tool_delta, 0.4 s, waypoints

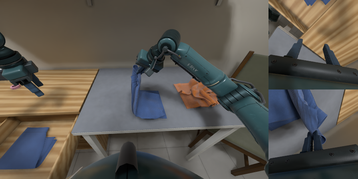R 27 254 425, -41 79 45, -90 -43 -5, 5. L -411 266 309, -1 99 10, -58 -9 81, 60. Base. Head -3 41. Camera 608, 0 66 75, 100 0 0

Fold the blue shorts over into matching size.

R494452488489500506495 L500500500 B500500500
